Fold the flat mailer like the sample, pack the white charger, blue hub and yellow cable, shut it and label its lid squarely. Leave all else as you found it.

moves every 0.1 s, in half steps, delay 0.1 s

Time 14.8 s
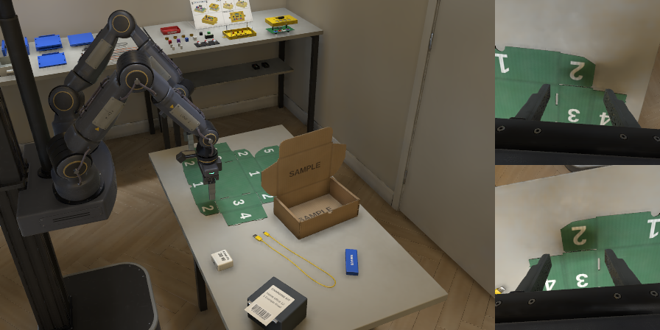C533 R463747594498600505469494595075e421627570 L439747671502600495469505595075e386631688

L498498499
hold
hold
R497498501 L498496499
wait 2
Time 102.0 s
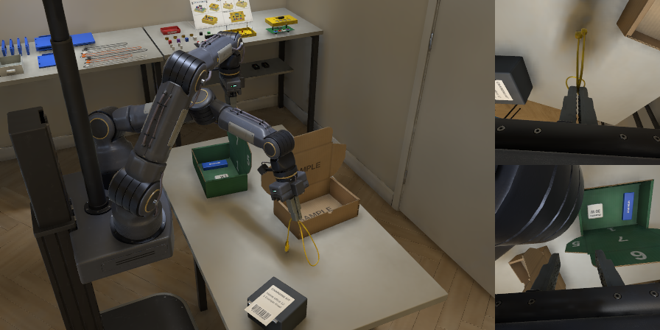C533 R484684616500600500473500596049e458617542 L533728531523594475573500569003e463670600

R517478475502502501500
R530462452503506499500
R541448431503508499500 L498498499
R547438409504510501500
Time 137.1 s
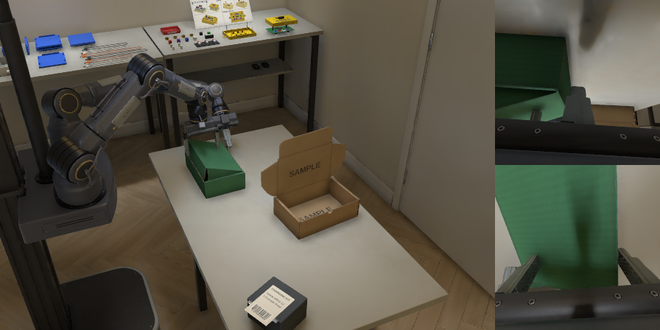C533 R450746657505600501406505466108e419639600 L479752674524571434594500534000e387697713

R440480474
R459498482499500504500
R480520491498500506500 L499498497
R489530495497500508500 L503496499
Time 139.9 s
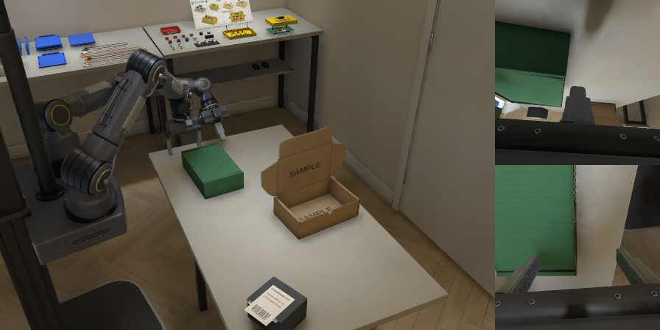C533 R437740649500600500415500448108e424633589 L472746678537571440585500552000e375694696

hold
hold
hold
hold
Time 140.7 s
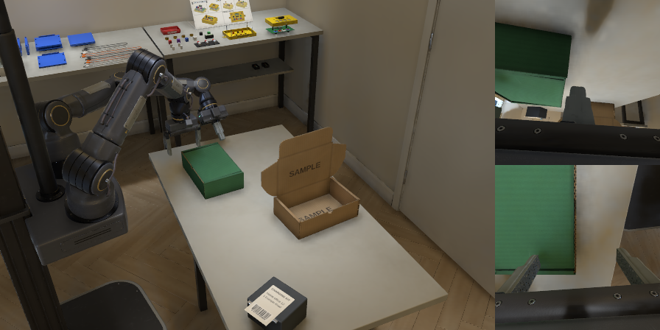C533 R437739649501600500414501449108e424632588 L472745679536571440585501552000e374693696

R520480427508520496500 L488460463518504509500
R529490396510530492500 L482460444529506515500
R532496384513536492500 L477460437537506517500
R533498383516540491460 L476462436539508521500
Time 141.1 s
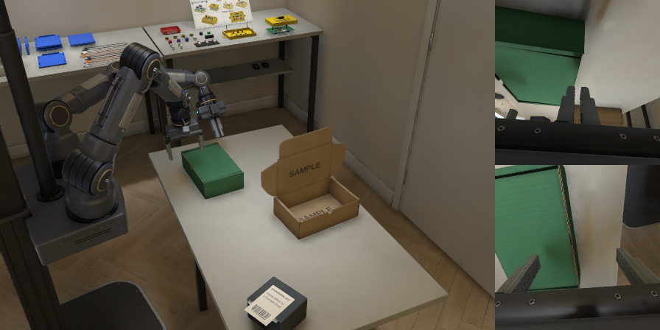C533 R442737630506600507406508468108e422622574 L468737669527584453587499549022e374678695

R531498389516540491460 L476464438536508522500
R531498393517542492460 L479464442533508520500
R531498393519542493500 L482468452524506514500
R530498395519542496460 L487478465516504508500
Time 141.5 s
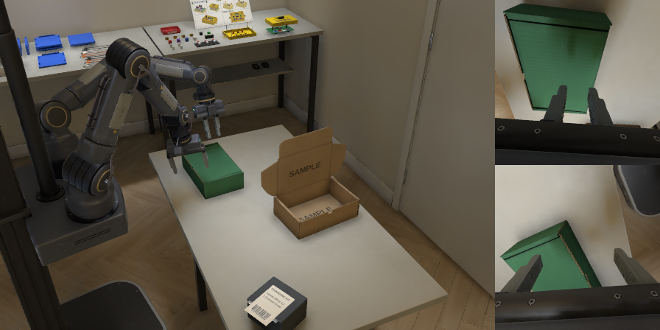C533 R449737607516597517401516500087e418614558 L464730657513596474590500544029e380662687

R529498399519544496460 L492488483e508494491
R530498402522544496468
R528498401524544497500 L497500501499500502500
R527498402524542500500
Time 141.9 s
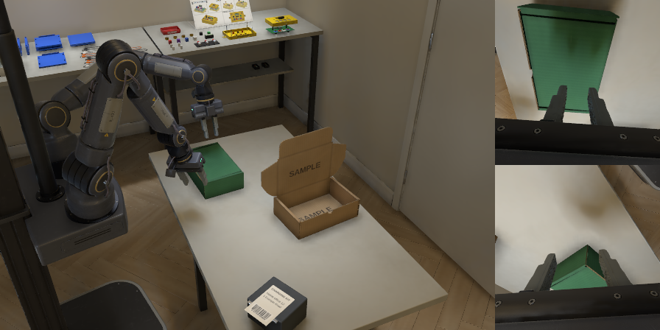C533 R455736585525593527407515534045e417612544 L463729655511597477590500543029e380661686

R522498421522534500500
R517498442516526501500 L498498499
R513500451513522502500
R514500454514520500500
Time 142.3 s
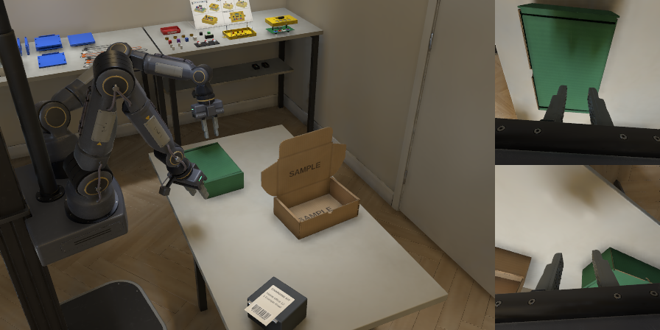C533 R459736571531589533417508555040e418613527 L463729655511597477590500543029e381662686

R512498457513520499500
R510498456512518501500e495510453
R510498461511516502500e494510455
R511498462512516503500e491512456
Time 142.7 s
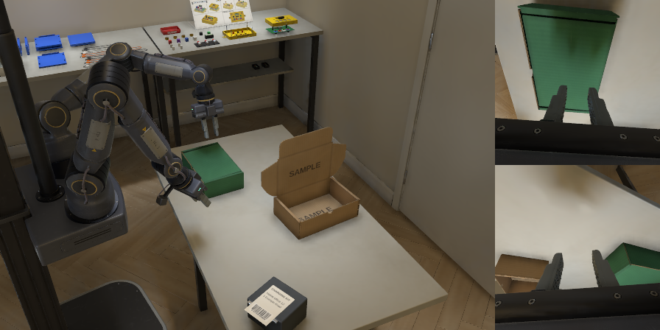C533 R461736563535586537425503566040e416616516 L463729655511597476590500543029e381661686

R511498462513516502500e490510462
R512498453514520500500
R515496442518524502500
R517496435523526506500
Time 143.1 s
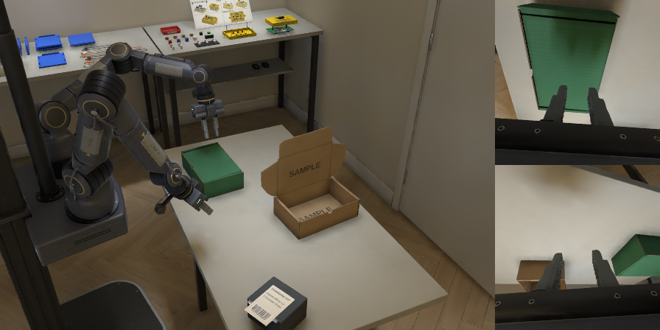C533 R465736553540582541435494576040e414617510 L463729655511597476590500543029e381662686

R520498424527530506500
R523498412532534507500
R525496406535536509500
R527496402537536510500
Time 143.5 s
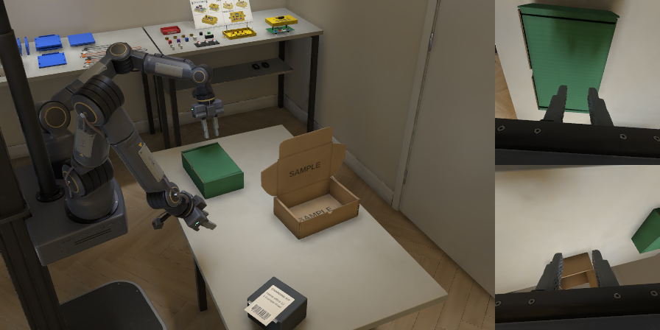C533 R470735535547574549456472585040e414619505 L463729655511597477590500543029e381662686

R527496402538534511500
R527496402538532511500
R526494400540532512500
R526494400540530512500
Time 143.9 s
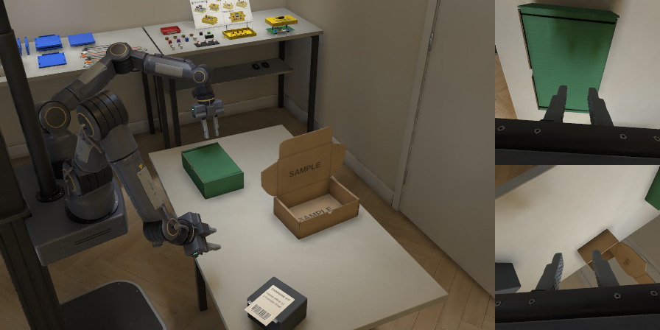C533 R476735514553563556480445581040e418626497 L463729655511597477590500543029e381662686

R528494398540528512500e516548448
R529496396539526514500
R530496395539524514500
R530494395539522514500
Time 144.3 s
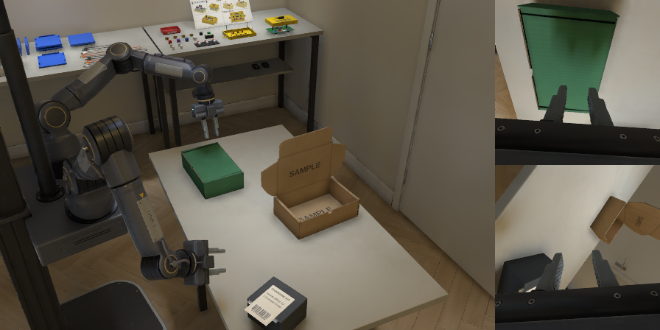C533 R482734491559551563501422563040e421637486 L463729655511597477590500543029e381662686

R530494390539522514500
R529494389536520515500e507578450
R530496387534518513500e504588447
R531498389533516512500e505600450
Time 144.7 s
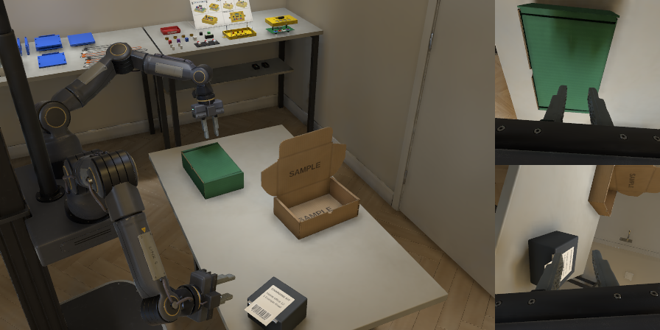C533 R488734467563540567517409538040e423654475 L463729655511597477590500543029e381662686

R532504416525512510500
R528512454516508506500
R520510485
hold
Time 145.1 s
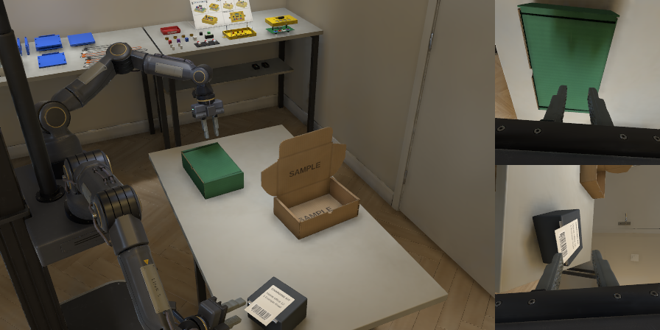C533 R494736455565535568524406525040e425669470 L463729655511597477590500543029e381662686

hold
hold
hold
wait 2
R498496503
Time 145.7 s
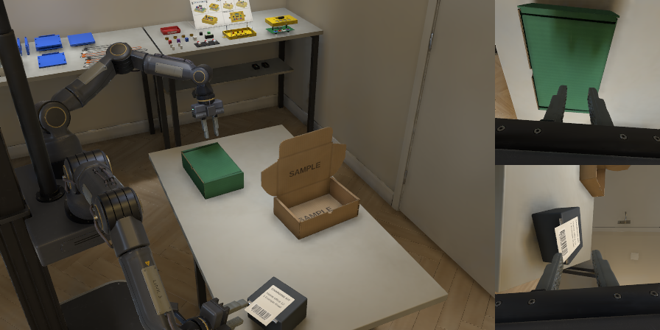C533 R494736455565534568524406525040e425669470 L463729655511597477590500543029e381662686

L496500502
hold
hold
hold
R514528507
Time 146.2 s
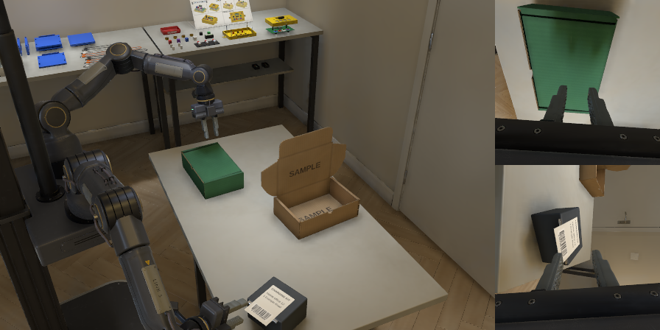C533 R494736455565534568524406525040e425668470 L463729655511597477590500543029e380662686

R529554517500498500500
R532556524
R525534524
R518520524
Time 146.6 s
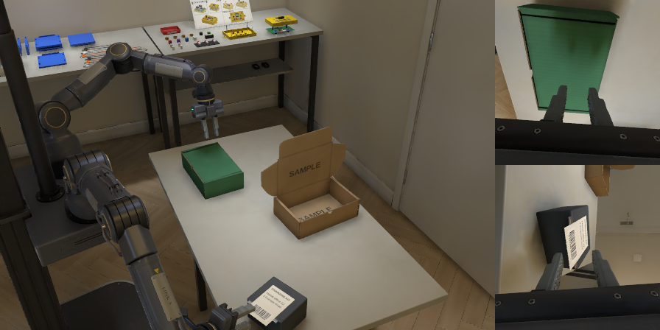C533 R500745458564534568524406525040e429677471 L463729655511597477590500543029e381662686

R514512522500500500484
R510506514
R506502509
hold
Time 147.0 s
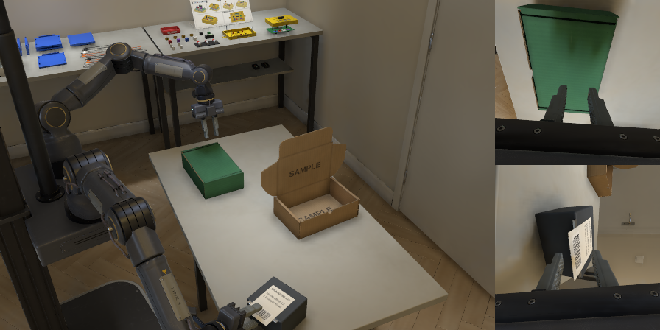C533 R503748462564534569524406525026e431678472 L463729655511597477590500543029e380662686

hold
hold
R497498501501500498476
hold
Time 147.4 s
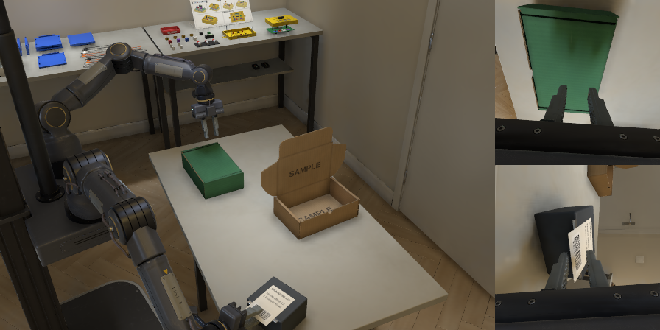C533 R503748463564534569523406525010e431678472 L463729655511597477590500543029e380662686

hold
hold
R497504498
R497500498 L498498499
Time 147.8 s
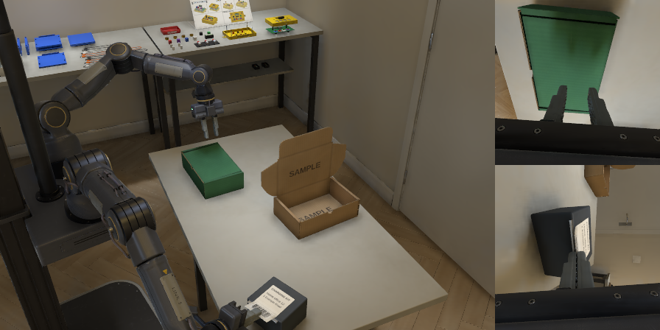C533 R504747463565532569522405524000e431678472 L463729655511597477590500543029e381662686

R495490497
R493480496
R491464492
R490450493e487462501
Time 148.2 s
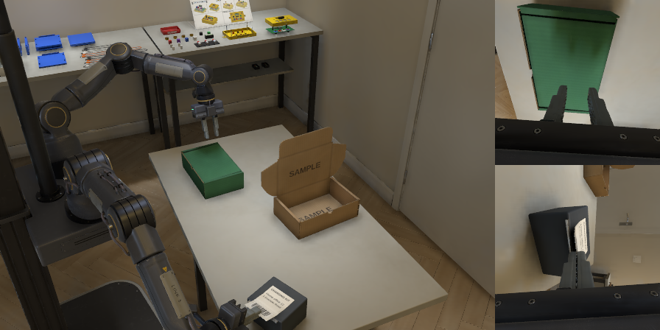C533 R503745462565533569523406524000e431676472 L463729655511597477590500543029e381662686

R490440508499502502500
R486436532
R483442558496502502500
R476454583494504506500
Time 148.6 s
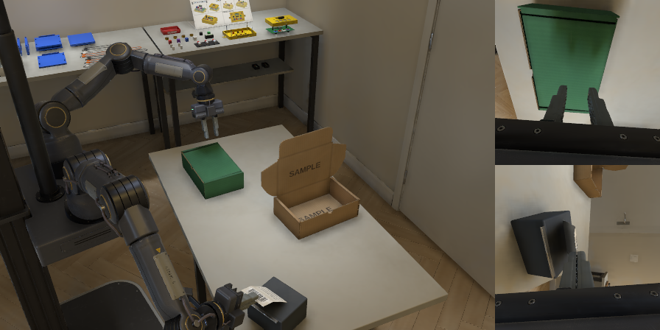C533 R501731468565535567525406525000e428658476 L463729655511597477590500543029e380662686

R471462596492506509500
R469466600489506512500
R471466601486506514500e473404566
R474464603483506518500e464406572
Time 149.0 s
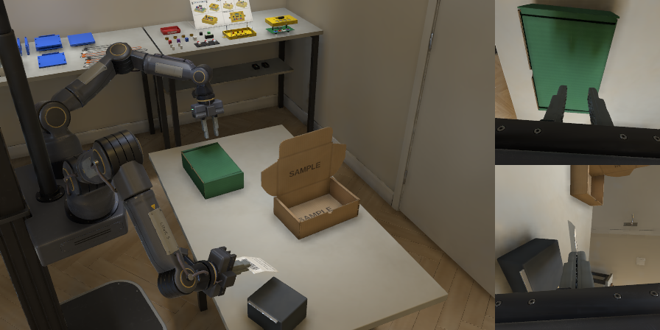C533 R496724489565546560534411531000e424636489 L463729655511597477590500543029e380662686

R477464598482506519500
R480462602484506520500
R482462599484508520500
R485460598484508520500
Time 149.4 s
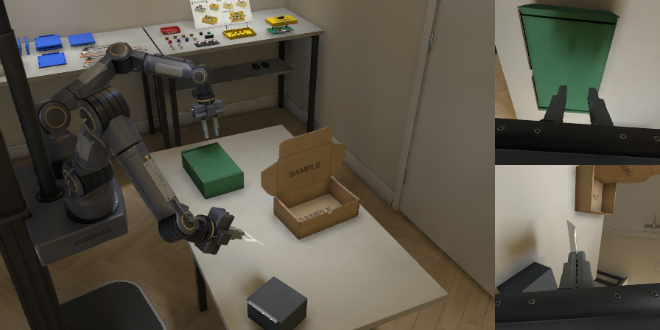C533 R492716510560562550548422539000e414619506 L463729655511597477590500543029e381662686

R487458598485508519500
R490458597486508517500
R493466575489506512500
R495482535
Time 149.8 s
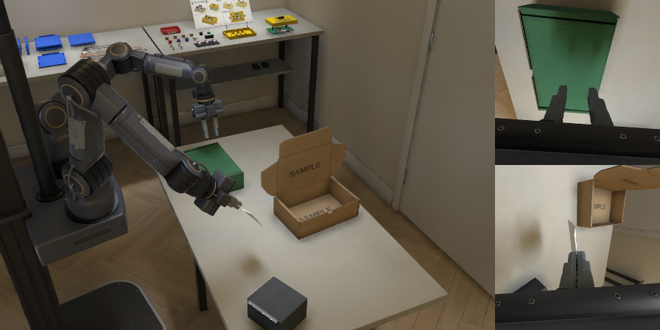C533 R490708530554574540559433544000e402611516 L463729655511597477590500543029e381662686

hold
hold
R498498499
R492500516504498493500
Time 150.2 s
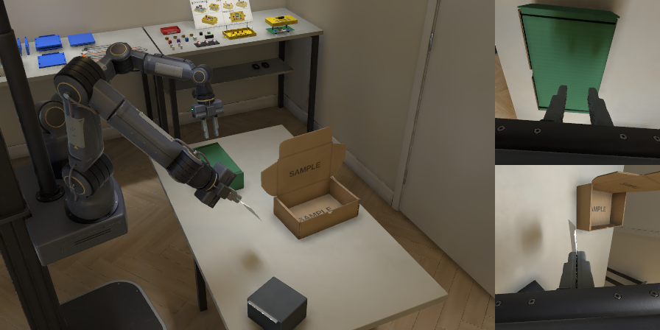C533 R491708531554574540560433544000e402611516 L463729655511597477590500543029e381662686

R484504545513492485500
R475508573518486476500
R469510593521486473500
R463512605521488473500
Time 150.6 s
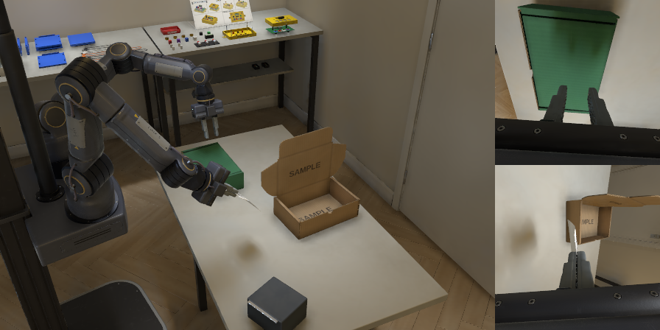C533 R486710545561560552545420539000e404612515 L463729655511597477590500543029e381662686

R463512605521490476500
R465510606523494477500
R465510606526496476500
R462512602519496482500e591548486
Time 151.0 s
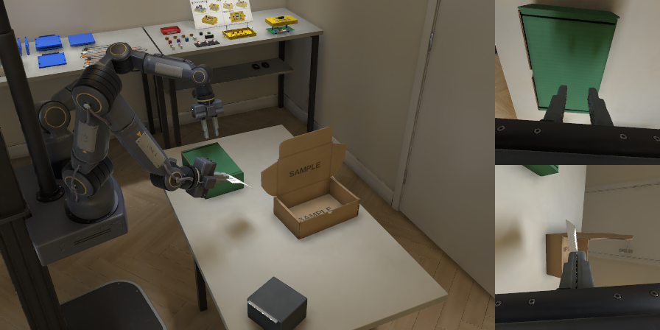C533 R479712568566539564528408527000e417617512 L463729655511597477590500543029e381662686

R461514601508496491500
R461514601502496497500
R462514602
R462516602500500500500
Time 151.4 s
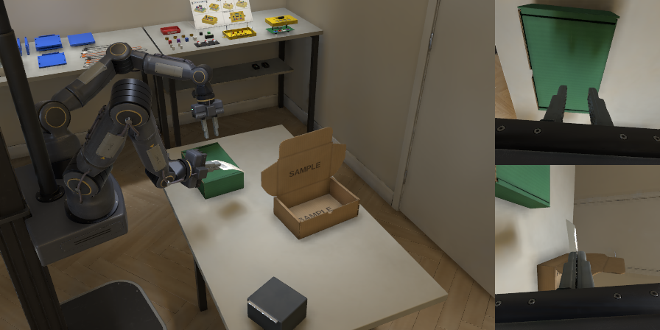C533 R472716591566534567524406524000e434626517 L463729655511597477590500543029e380662686

R462518600500504500500
R462520600500508500500
R464524601500512500500
R467528596500516500500
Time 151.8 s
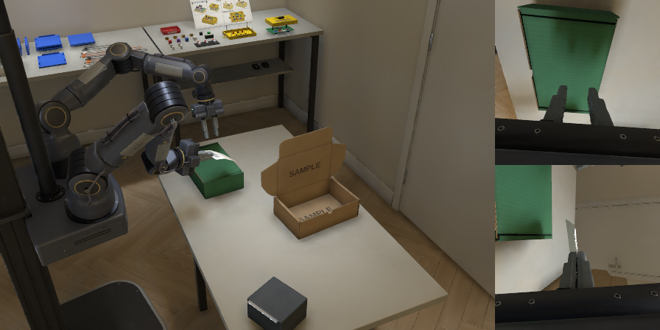C533 R464720612569534564525406522000e450636539 L463729655511597477590500543029e380662686

R466534598500520500500
R466538593500522500500
R466540590500522500500
R469536578500524500500
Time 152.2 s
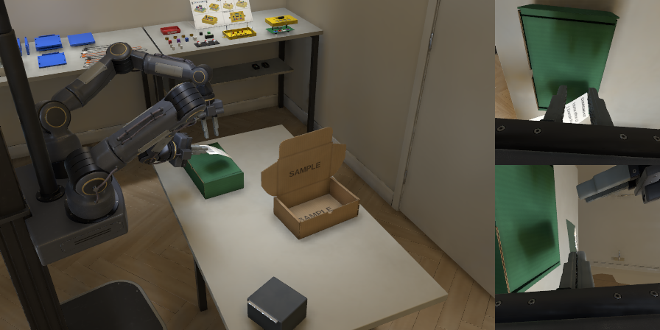C533 R458729633578534552528406519000e454652570 L463729655511597477590500543029e380661686

R477524557500526500500
R483512532500520500500
R492502512500510500500
hold
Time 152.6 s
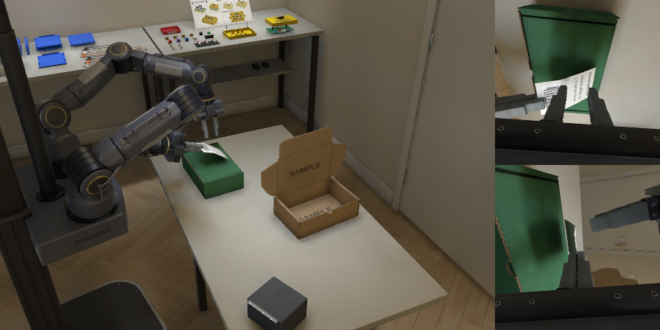C533 R454732642585534541531406515000e450659584 L463729655511597476590500543029e380661686

hold
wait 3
R499500497
hold
hold
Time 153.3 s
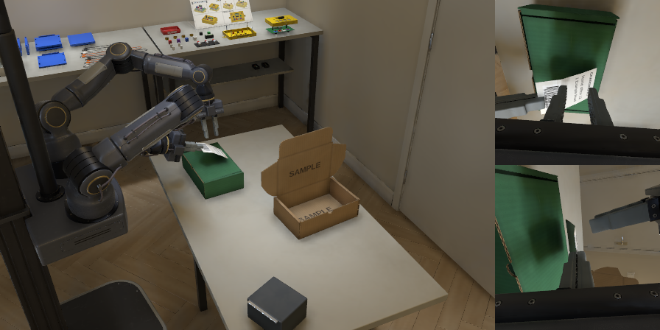C533 R455732641585534541531406515000e451659583 L463729655511597476590500543029e380662686

hold
R496512499500502500500
R493524503500504500500
R493526503500504500500
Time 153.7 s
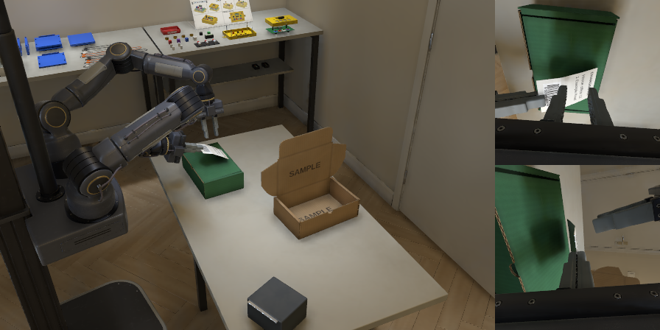C533 R454735642585534539531406514000e450662585 L463729655511597476590500543029e380662686

R496520499 L502502494
R493520496498500503500 L511526469
R492520494497500508500 L521554447
R492524494495500511500 L517568456
